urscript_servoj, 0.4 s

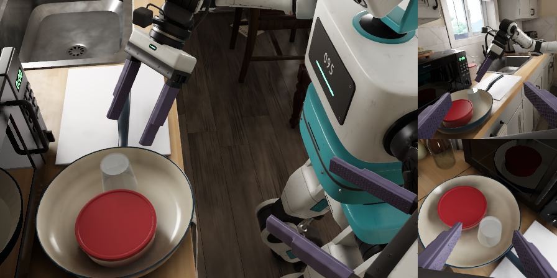R joints 82 24 -59 109 -112 88 41, 510 13 1070, 47 42 -78, 60 -80 -7, 90. L joints -6 35 76 141 -49 92 -13, 261 265 1164, 59 -79 -15, -80 -60 1, 128. Torso joints 332. Camera 442 573 1641, -9 -66 -74, -99 13 1
servoj([1.4321, 0.4268, -1.0257, 1.9028, -1.9624, 1.5281, 0.7226]) # right
rq_move(76) # right
servoj([-0.1001, 0.6101, 1.3326, 2.4665, -0.8538, 1.6063, -0.2236]) # left
rq_move(0) # left
set_torso([0.332])

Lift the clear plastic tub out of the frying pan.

servoj([1.4861, 0.3095, -1.1165, 1.7853, -2.0289, 1.6277, 0.8346]) # right
servoj([-0.0997, 0.6100, 1.3318, 2.4661, -0.8534, 1.6061, -0.2239]) # left
